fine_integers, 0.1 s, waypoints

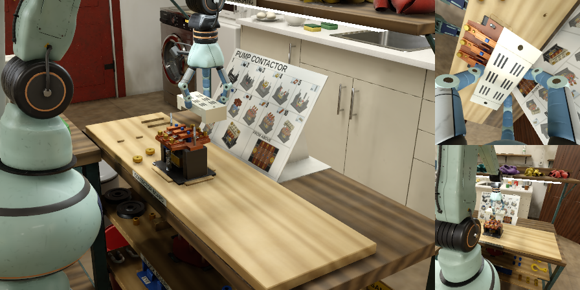R 391 23 205, 1 1 -100, 100 2 1, 67, tips 0 -51 146, 31 19 146, -33 20 146. Base. Camera -238 -1069 589, 48 79 -37, 86 -52 0
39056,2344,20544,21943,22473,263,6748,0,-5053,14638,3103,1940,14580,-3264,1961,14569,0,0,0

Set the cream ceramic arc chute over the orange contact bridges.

35712,2614,20544,21910,22579,259,5215,0,-2812,14256,2613,415,14260,-2842,500,14270,-18,28,7
